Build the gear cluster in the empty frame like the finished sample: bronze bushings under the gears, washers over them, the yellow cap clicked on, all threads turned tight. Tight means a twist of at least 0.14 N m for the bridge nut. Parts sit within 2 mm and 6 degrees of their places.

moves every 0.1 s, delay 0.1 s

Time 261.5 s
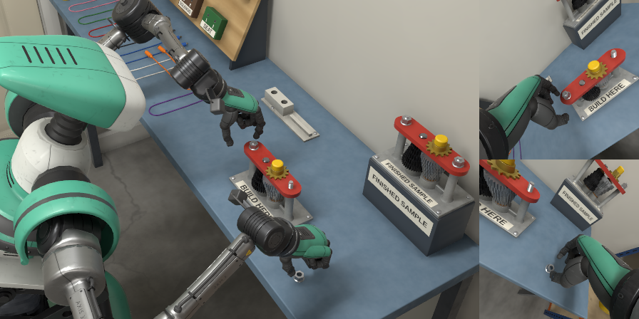C542 R530734437504600503584495553019t515523624i515570625m506544575r490540566l478540559e446720374 L503716509500600500407500464028t515481625i514419626m506456574r490460566l479461559e442681576

hold
L500500498
L501500495
L502500494
L501499494
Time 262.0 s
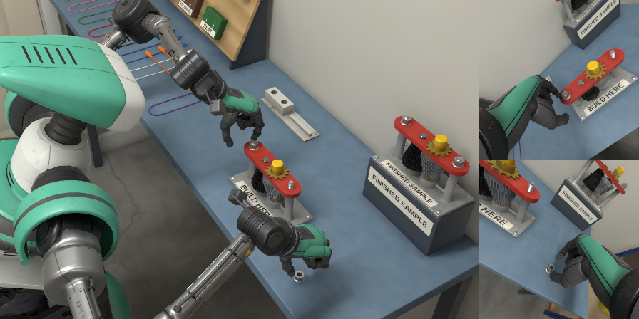C542 R530734437504600503584495553019t515523624i515570625m506544575r490540566l478540559e446719374 L503716508500600500407500464025t515481625i515425626m506456574r490460566l479461559e443681575

L501499494
L500499492i501502500
L500500491
L499500491500500500500
L499500490i503507499
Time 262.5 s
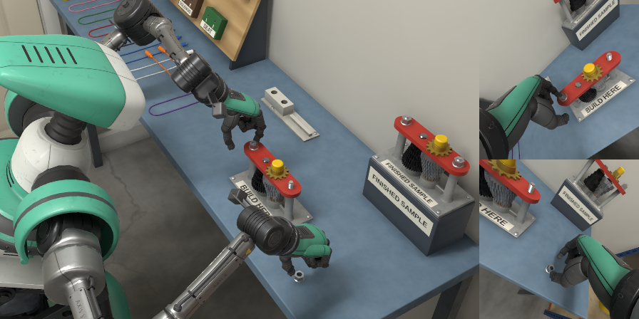C542 R530734437504600503584495553019t515523624i515570625m506544575r490540566l478540559e447719374 L503716506500600500407500463027t515481625i513420626m506456574r490460566l479461559e444680573

L498500490i503510499
L498500490i504513499
L497499490i503516499
L496499490i503518499
L495499491500500500500i502519498
